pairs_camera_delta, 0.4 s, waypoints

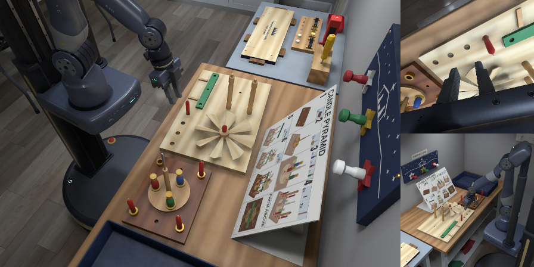R -84 -121 932, 22 72 65, 50 -66 56, 28. Base. Camera 774, 0 -64 -77

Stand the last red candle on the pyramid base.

position x=+25 y=-24 z=+41 rotation rx=+0.1 ry=+0.2 rz=+0.1 | base forward=+0 left=+0 turn_left=+0.0
